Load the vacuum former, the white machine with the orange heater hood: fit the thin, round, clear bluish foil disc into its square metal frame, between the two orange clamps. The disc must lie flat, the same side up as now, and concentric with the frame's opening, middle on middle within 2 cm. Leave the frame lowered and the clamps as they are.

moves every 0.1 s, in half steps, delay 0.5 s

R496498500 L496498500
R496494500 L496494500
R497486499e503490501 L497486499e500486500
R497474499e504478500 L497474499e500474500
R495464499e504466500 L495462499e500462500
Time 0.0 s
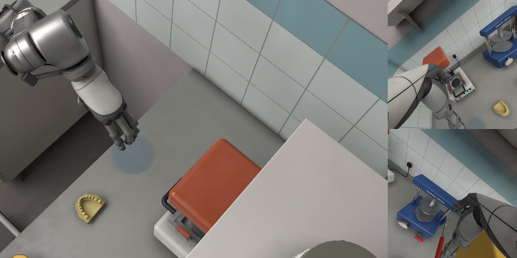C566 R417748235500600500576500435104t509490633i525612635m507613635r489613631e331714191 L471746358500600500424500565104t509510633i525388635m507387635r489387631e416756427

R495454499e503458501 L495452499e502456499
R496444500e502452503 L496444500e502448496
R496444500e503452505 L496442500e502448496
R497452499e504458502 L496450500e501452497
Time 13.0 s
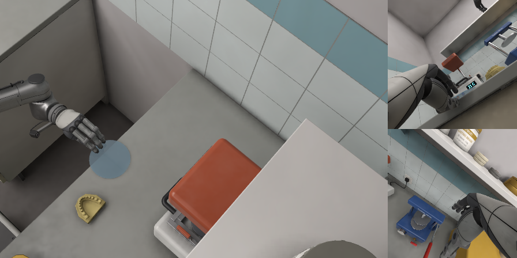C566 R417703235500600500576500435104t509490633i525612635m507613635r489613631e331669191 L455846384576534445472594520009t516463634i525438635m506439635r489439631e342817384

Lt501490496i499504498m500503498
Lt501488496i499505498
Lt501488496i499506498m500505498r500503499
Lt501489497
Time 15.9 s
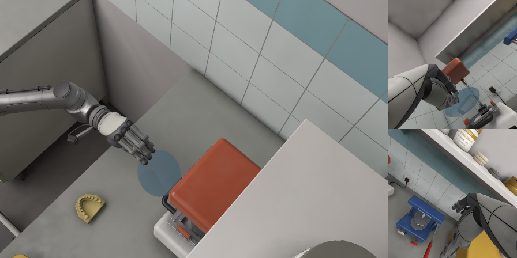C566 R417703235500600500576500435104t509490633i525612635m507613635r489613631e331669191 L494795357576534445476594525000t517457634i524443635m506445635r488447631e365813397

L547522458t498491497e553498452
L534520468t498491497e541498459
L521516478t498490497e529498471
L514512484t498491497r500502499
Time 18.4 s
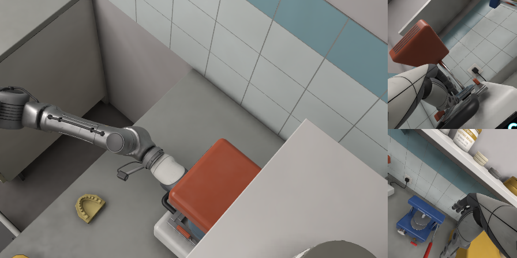C566 R417703235500600500576500435104t509490633i525612635m507613635r489613631e331669191 L525812333566558452463580547000t517460635i524443635m506444635r488448631e400804394

L497498499501500502500t498493498i500503499m500502500
Lt500499500i500501500m500501500r499500500
Lt500501500i499499500m500499500r500499500
hold
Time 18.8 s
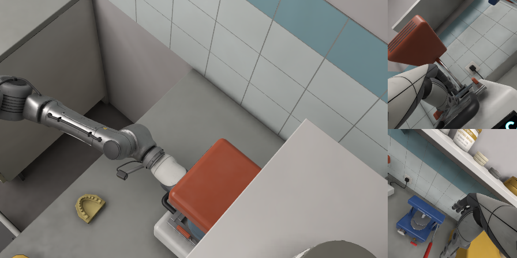C566 R417703234500600500576500435104t509490633i525612635m507613635r489613631e331669191 L525812333564562454460577549001t517460635i524443635m506444635r489448631e401800399

Lt500500499i500498500m500498500r500498500
Lt500500499i500498500m500498500r500498500
Lt499504500i500495500m500495500r500495500
Lt499504500i500493500m500494500r500492500
Lt500503500i500495500r500492500
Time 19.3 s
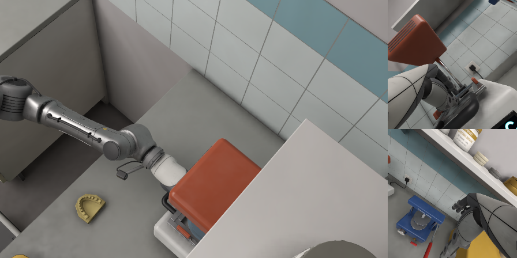C566 R417703235500600500576500435104t509490633i525612635m507613635r489613631e331669191 L525813333563563455459577549003t516462635i525443636m506444636r489448631e401800399

Li501498500m500497500r500492500
L496498500502500503500e508494505
L494496501506500510500e508494505
L494494501508500514500
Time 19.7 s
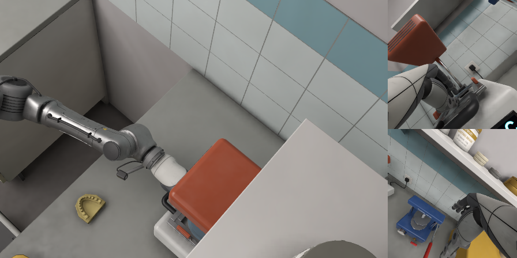C566 R417703235500600500576500435104t509490633i525612635m507613635r489613631e331669191 L525813333563563455459577549007t516463634i524440635m506441635r489445631e402800399

L494494501510498513500
L492494502508498509500t499503501
L489494505
L485492509501500502500t499505501i500499500m500499500
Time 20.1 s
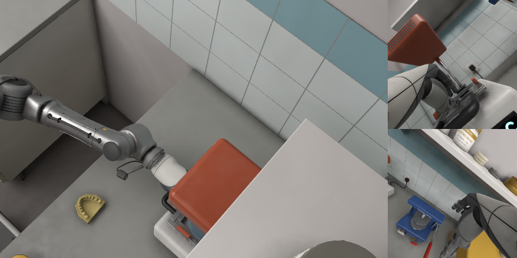C566 R417703235500600500576500435104t509490633i525612635m507613635r489613631e331669191 L525813333563563455459577549012t516464634i525435635m506436635r489436631e402799400

L479490512t499506501
L474484516t498510501i500497500m500497500r500497500
L471478518t499509500
L463464525t499504500i500497500m500497500r500496500
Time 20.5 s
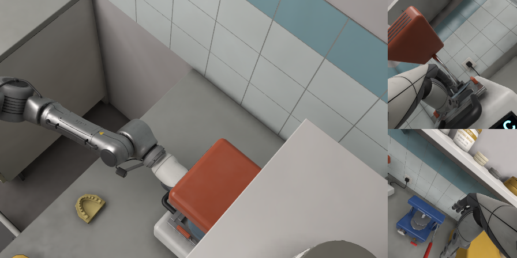C566 R417703235500600500576500435104t509490633i525612635m507613635r489613631e331669191 L524813334557572460451569554012t516463634i525435635m506435635r489435631e402800398

L451452535i500496500m500496500r500496500
L441442538t500499500r500496500
L436440541t500501500i500495500m500495500r500495500
L439444539t500500499i500497500m500497500r500497500
